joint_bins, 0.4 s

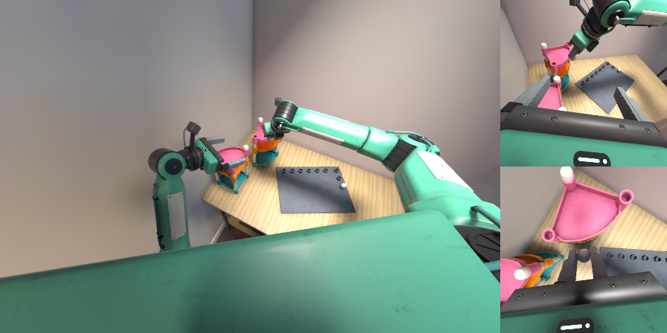R joints 59 41 -72 102 -134 77 53, 656 -192 1091, 43 3 -90, 10 -100 1, 23. L joints 8 -5 -14 131 38 -86 151, 493 -1 1215, 46 -77 -44, -86 -51 0, 110. Torso joints 873. Base. Camera 126 -12 1651, 55 -8 -83, -15 -99 0

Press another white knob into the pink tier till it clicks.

140 104 122 112 134 130 117 1 128 128 128 128 128 128 128 255 127 128 128 128
